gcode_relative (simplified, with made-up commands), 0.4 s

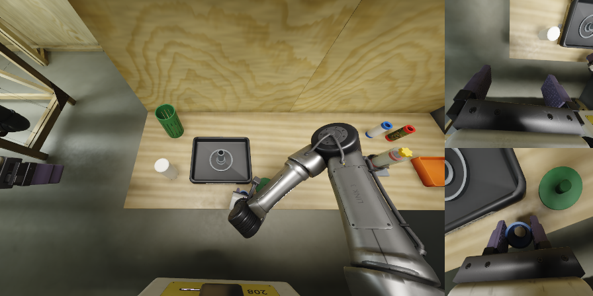R 294 -84 78, 50 -12 -86, -23 -97 0, 41. L 291 407 407, 23 -4 -97, -9 -100 2, 94. Base. Head 2 66. Camera 219 2 713, 41 1 -91, 3 -100 0

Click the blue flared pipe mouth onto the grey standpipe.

T1 G91 G1 X46.1 Y29.4 Z50.4 A0.0 B0.1 C14.5 S28.5
